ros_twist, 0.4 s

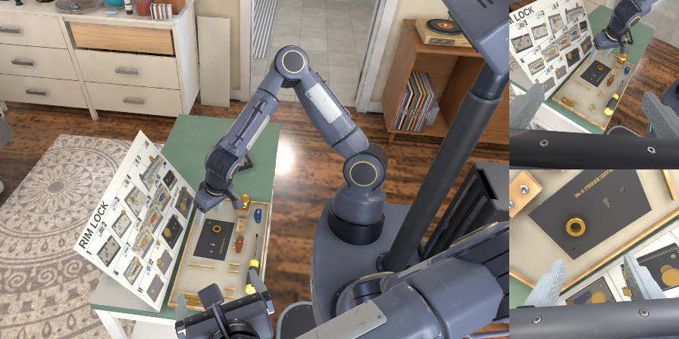R 493 -117 85, 24 0 -97, 52 85 13, 66. L 370 277 391, 32 -80 -50, -89 -43 11, 110. Base. Camera 290 564 948, 7 -72 -69, -99 -12 3

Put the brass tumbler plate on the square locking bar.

right_twist: {linear: {x: 0.001, y: 0.264, z: 0.008}, angular: {x: 0.18, y: 0.27, z: -1.13}}
right_gripper: {position: 0.069}
left_twist: {linear: {x: 0.000, y: 0.001, z: 0.000}, angular: {x: 0.00, y: 0.00, z: 0.00}}
left_gripper: {position: 0.110}
cmd_vel: {linear: {x: 0.000, y: 0.000}, angular: {z: 0.000}}
